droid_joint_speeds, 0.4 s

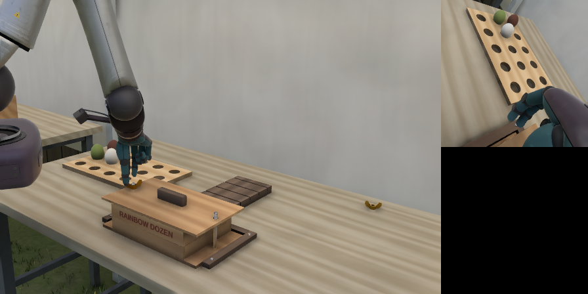R joints -8 32 -19 134 86 46 -156, 354 70 106, 0 0 -100, 35 94 0, 45, tips 17 17 125, 24 77 126, 6 77 126, -10 40 66, -22 39 60. Torso joints 736. Base. Camera 153 -1003 515, 37 88 -29, 93 -37 3

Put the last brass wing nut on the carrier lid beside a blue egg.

[-0.09, -0.36, -0.08, 0.01, -0.41, 0.01, 0.49, 0.53, -0.002, -0.007, -0.002, 0.000, 0.000, 0.000, 0.000, 0.000, 0.000, 0.000, 0.000, 0.000, 0.000, 0.000, 0.000, 0.000, 0.000, 0.000, 0.000]
